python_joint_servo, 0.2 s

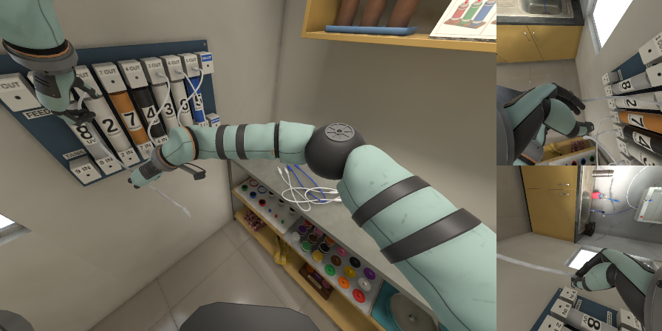R joints 104 4 -84 67 -56 30 76, 387 316 1168, 47 59 -66, -78 62 0, 0, tips 10 38 104, 15 44 105, 5 38 54. L joints 119 90 -82 115 -140 143 -21, 411 363 1368, 80 19 -57, 59 -39 70, 25, tips 13 -20 105, 18 -58 105, 3 -58 105. Torso joints 363. Base. Head 4 40. Camera 92 9 1501, 74 5 -67, 7 -100 0
right.servo_j([1.813, 0.067, -1.468, 1.169, -0.982, 0.528, 1.324])
right.gripper.move(0.000)
right.move_thumb(0.010, 0.038, 0.104)
right.move_index(0.015, 0.044, 0.105)
right.move_middle(0.005, 0.038, 0.054)
left.servo_j([2.075, 1.572, -1.423, 2.001, -2.446, 2.491, -0.365])
left.gripper.move(0.025)
left.move_thumb(0.013, -0.020, 0.105)
left.move_index(0.018, -0.058, 0.105)
left.move_middle(0.003, -0.058, 0.105)
torso.move(0.363)
base.move(0.000, 0.000, 0.000)
head.move(0.069, 0.699)

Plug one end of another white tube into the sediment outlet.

right.servo_j([1.814, 0.066, -1.468, 1.168, -0.981, 0.530, 1.323])
right.gripper.move(0.018)
right.move_thumb(0.013, 0.016, 0.104)
right.move_index(0.013, 0.062, 0.105)
right.move_middle(0.005, 0.038, 0.059)
left.move_index(0.018, -0.058, 0.106)
left.move_middle(0.003, -0.057, 0.105)
head.move(0.067, 0.700)
